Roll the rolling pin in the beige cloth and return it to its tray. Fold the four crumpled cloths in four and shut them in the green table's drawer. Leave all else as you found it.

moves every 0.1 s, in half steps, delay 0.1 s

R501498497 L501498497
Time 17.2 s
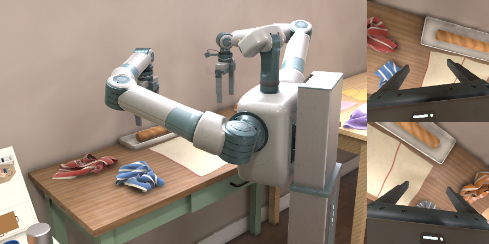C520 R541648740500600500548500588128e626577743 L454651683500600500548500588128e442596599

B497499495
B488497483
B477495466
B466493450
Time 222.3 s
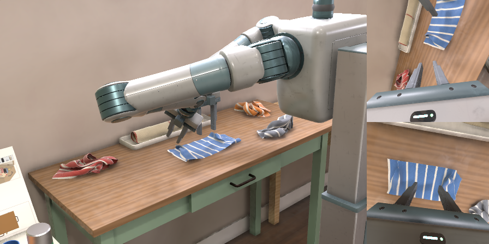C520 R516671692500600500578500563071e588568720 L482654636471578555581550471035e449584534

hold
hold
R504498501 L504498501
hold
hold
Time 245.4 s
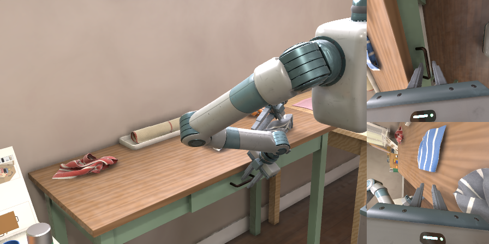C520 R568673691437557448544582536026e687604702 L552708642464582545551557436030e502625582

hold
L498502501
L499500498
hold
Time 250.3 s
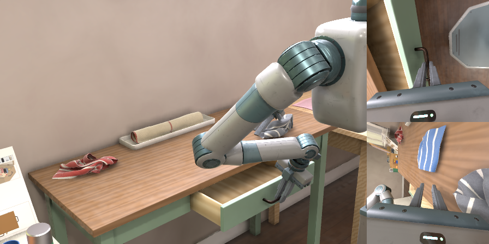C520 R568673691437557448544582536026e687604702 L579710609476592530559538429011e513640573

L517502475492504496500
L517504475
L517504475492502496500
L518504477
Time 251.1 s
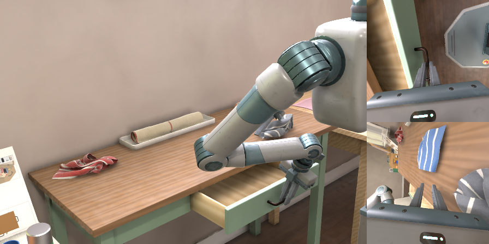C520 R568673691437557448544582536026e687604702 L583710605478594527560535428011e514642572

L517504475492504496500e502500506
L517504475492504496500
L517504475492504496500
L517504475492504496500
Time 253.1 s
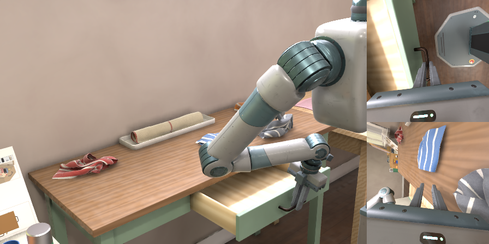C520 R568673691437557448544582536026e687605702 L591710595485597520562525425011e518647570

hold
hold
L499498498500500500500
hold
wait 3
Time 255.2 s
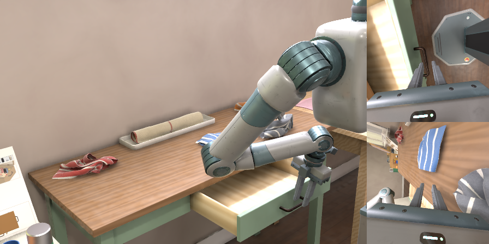C520 R568673691437557448544582536026e687605702 L594701591486597518561523424028e520647571

L501486496
hold
hold
hold
R502488508504500494503 L497484503497496497503e489480525
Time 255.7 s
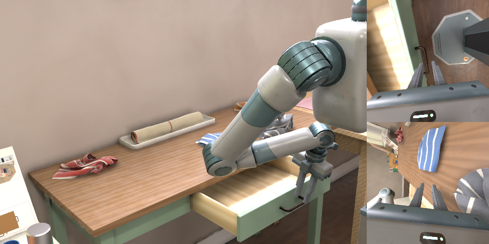C520 R568673691437557448544582536026e687605702 L594698590486597517561523424028e521647572

R506476519511500488510 L494466508496490493509e480462542
R512460538518500479500 L487440519492482488500e466438562
R518450549522500472506 L483426525489474485504e455420569
R521446556525500469500 L478420530486470483500e448406572
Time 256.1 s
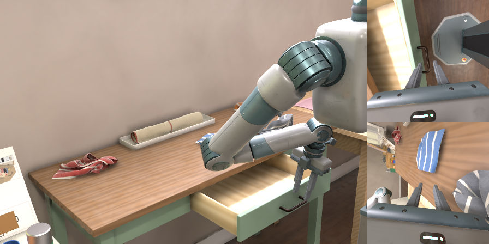C520 R569671694440562450548578540036e686600704 L593694592488598515564519426037e519643577

R519448557524500469507 L476424535487464485500e445396569
R519454557522500472500 L471432541490462489500e445390562
R518458555519500475506 L468438549493458492504e445384558
R517462553518500477500 L465444554496456493500e445380550
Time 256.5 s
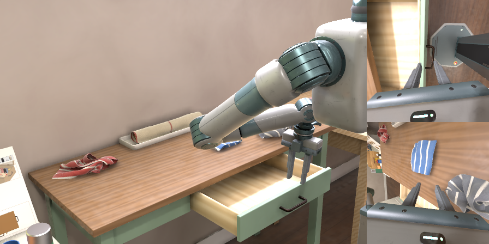C520 R572663704451577460560563549049e684588708 L590682598494600507578509438041e510628588

R515464552518500479506 L462446557496454495500e447394532
R515466552517500480500 L460450557496454495500e453420509
R514468550517500480506 L459454560496454495504e458444493
R514472548517500480500 L460460557498454494500
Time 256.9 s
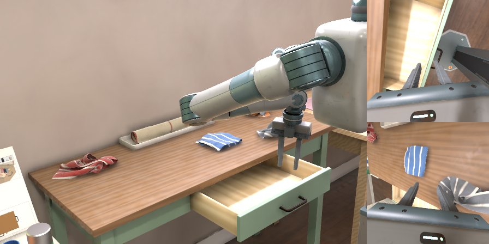C520 R574657713461586468567551555061e680580710 L584673607496600503591505459045e503611595

R514476548517500480505 L460462557498456494500
R514480548517500480500 L463466554498456494500
R516482548517500480503 L462468552499454496500
R517484547515500482500 L463470548499454498500
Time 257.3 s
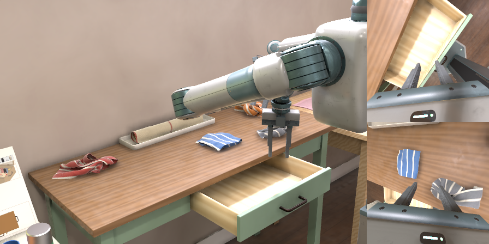C520 R576653721471592476572538559072e676575711 L577667617499600501599501483049e497605592

R517484545513500483503 L462470546500454500500
R517484545513500483500 L464472545500454500500
R516484543513500483503 L464474543500454500500
R516486543513500483500 L464476543502454499500
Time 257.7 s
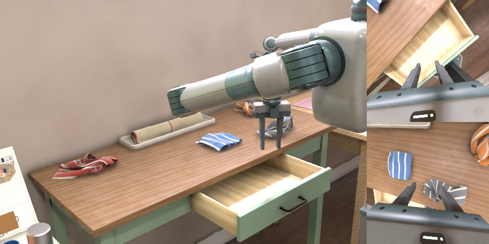C520 R579651729480596483575526561078e672571712 L571662625500600500600500509049e494602590

R516486541514500485504 L465476541501456502500
R516488541514500485500 L465478541503456501500
R518488542514500485503 L466480538501454502500
R516490543513500483500e463482502 L466482538502454499500e497494497
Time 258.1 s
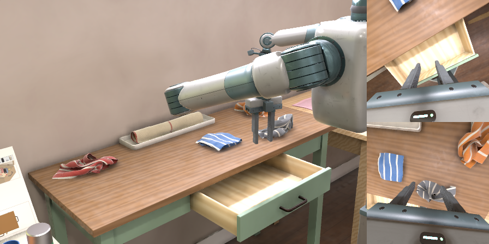C520 R582650736488599490577515563085e668569712 L565659632500600500594500534049e493601590

R516492541513500483500e462482500 L467484534500456500500e492490496
R512494532512500486500 L471488528500462500500
R512494523509500489500 L477492520500470500500
R509496514506500494500 L487494513502480499500
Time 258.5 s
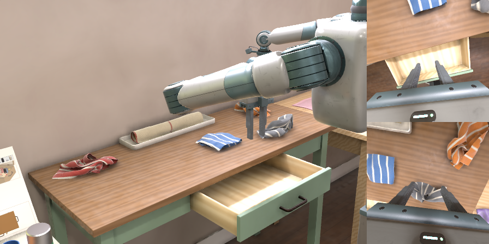C520 R584649743497600497577504563088e664566712 L560656638500600499583500556049e492599589

hold
L498498501
hold
hold
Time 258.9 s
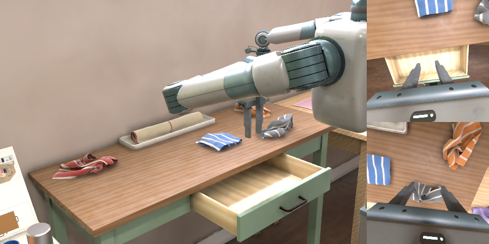C520 R585648746500600500577500563088e663565712 L558656640500600500578500563049e491599589

R499496496
hold
R498496494
R498496494
R498496494
hold
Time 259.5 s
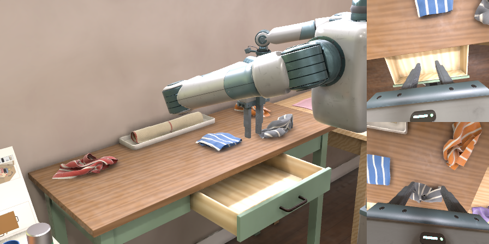C520 R585648745500600500577500563088e663565712 L558656640500600500578500563049e491599589

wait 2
L494498515
L488498535500500500503
L479498566
L474500587
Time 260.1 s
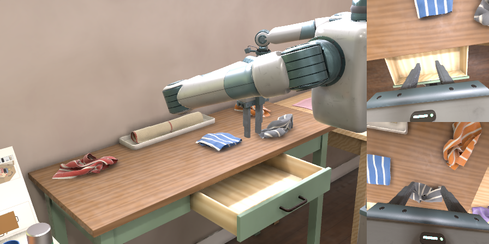C520 R585648745500600500577500563088e663565712 L558656642500600500578500563052e492599589

L470500600
L467502605
L468502607
L470502607503500501503
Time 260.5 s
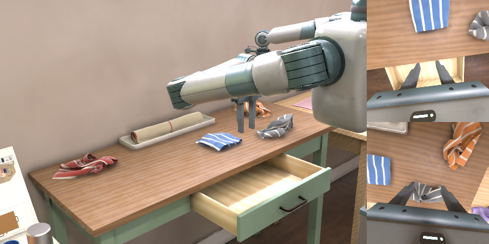C520 R585648745500600500577500563088e663565712 L553656657500600499578500563052e496596595

L472504606501500502500
L474506605501500504500
L475512603499500504500e560478562
L475520603500500506500
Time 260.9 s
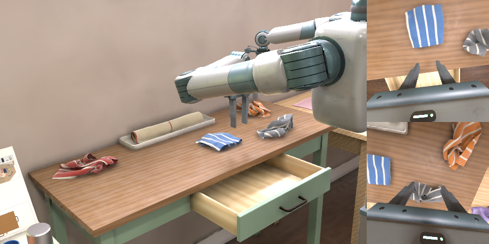C520 R585648745500600500577500563088e663565712 L548657674500600498578501563055e503594604

L474528601498500507500
L476538600498500507500
L479542595498500507500
L481546588498500507500
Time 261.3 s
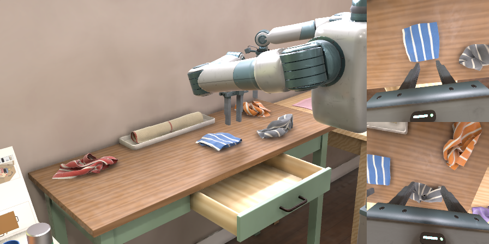C520 R585648745500600500577500563088e663565712 L544662691497600496578504563055e514591614

L485542576498500507500
L487538563
L491526543
L494514521501500504500
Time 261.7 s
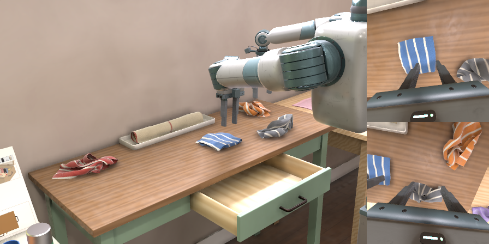C520 R585648745500600500577500563088e663565712 L541669705495600494577508563055e533590625

L497504505
hold
hold
hold
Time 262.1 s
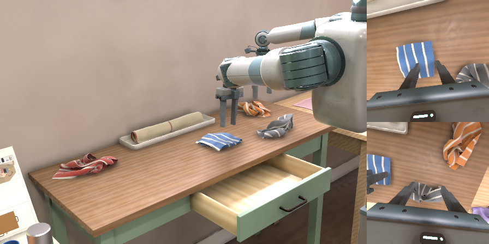C520 R585648745500600500577500563088e663565712 L541671709493600494577509563055e541590628

L503506495
L502516493502500499500
L499530492503500497500
L499542490505500496500
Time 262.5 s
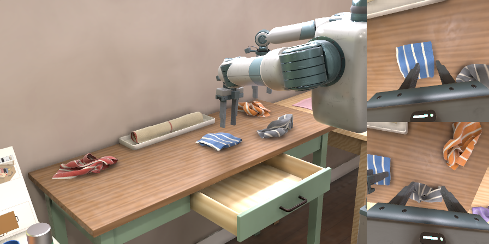C520 R585648745500600500577500563088e663565712 L541672709493600494577509563055e542590628

L499550492505502496500
L499550492505502496500
L502542493505500496500
L502532493
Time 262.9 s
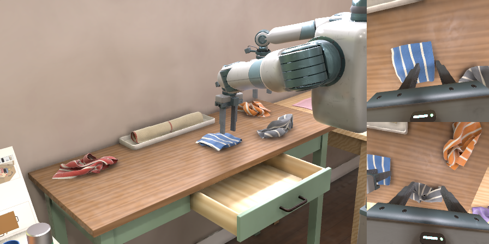C520 R585648745500600500577500563088e663565712 L540680708495600496578506562055e542595627

L500518494
hold
hold
hold
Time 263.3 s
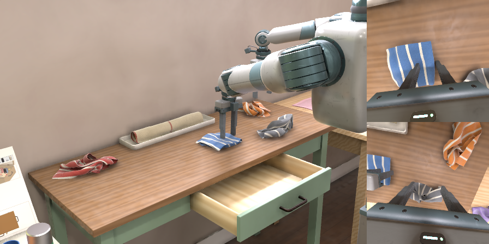C520 R585648745500600500577500563088e663565712 L540684708496600498578504563055e542597626

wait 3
L501496489
L502494487
hold
L501496491
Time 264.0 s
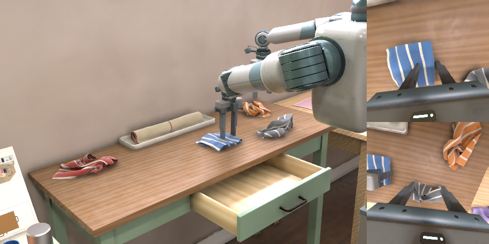C520 R585648745500600500577500563088e663565712 L540685708496600498578504563055e541597625

hold
hold
hold
hold
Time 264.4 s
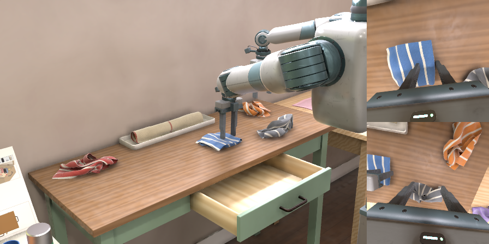C520 R585648745500600500577500563088e663565712 L541684708496600498578504563055e540598625

L500498494
L500502494
L500504494
L500506494
hold
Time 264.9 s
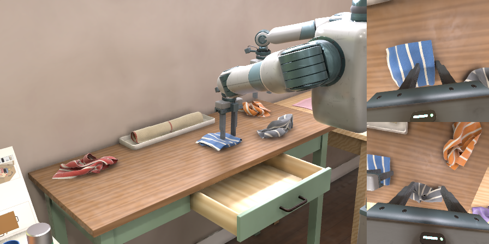C520 R585648745500600500577500563088e663565712 L541685708497600498578504563055e541598625

hold
L502500493
L502500493502502499493
hold
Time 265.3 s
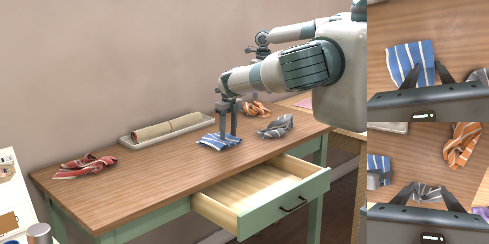C520 R585648745500600500577500563088e663565712 L540686708496600498578504563055e542598625

L500498494
L500500494
L500502494500500500491
L500502494
